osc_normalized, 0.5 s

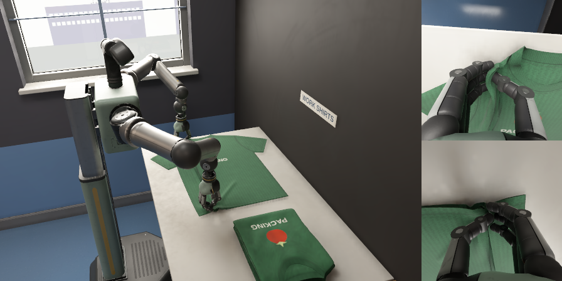R 378 -320 818, 0 -1 -100, -100 0 0, 0, tips 0 -5 142, 23 0 142, 0 12 146, -23 2 143. L 379 283 818, -1 0 -100, 100 -1 -1, 2, tips 0 8 142, 23 -5 144, 0 -12 146, -23 -6 145. Base. Camera 60 -1543 1874, 23 84 -49, 96 -27 -2

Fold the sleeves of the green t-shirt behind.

[0.029, -0.005, 0.135, 0.000, 0.000, 0.000, 1.00, 0.000, 0.000, 0.000, 0.000, -0.006, -0.001, 0.000, 0.000, 0.000, 0.000, 0.000, 0.000, 0.033, -0.002, 0.138, 0.000, 0.000, 0.000, 1.00, 0.000, 0.000, 0.000, 0.000, 0.000, 0.000, 0.000, 0.006, 0.000, 0.000, 0.000, 0.000, 0.000, 0.000, 0.000]
